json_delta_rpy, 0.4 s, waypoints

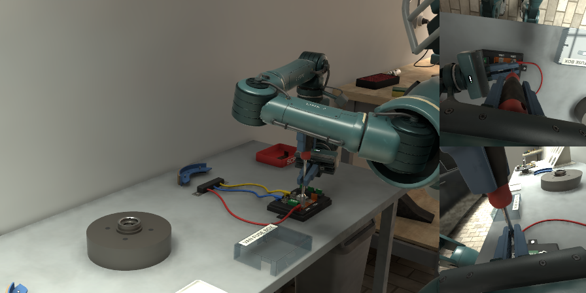R 376 45 102, -18 94 -30, 98 18 0, 7. L 377 43 197, 0 0 -100, 11 99 0, 33. Base. Camera -339 1278 652, 60 -74 -31, -77 -64 2

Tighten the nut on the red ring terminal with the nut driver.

{"right": {"position": {"x": -0.6, "y": 0.4, "z": -0.2}, "rotation": {"roll": -0.1, "pitch": -0.3, "yaw": 0.0}, "grip": 0.07}, "left": {"position": {"x": 0.2, "y": -0.8, "z": 0.4}, "rotation": {"roll": -0.3, "pitch": -0.3, "yaw": -51.0}, "grip": 0.00}, "base": {"forward": -0.1, "left": 0.0, "turn_left": 0.0}}
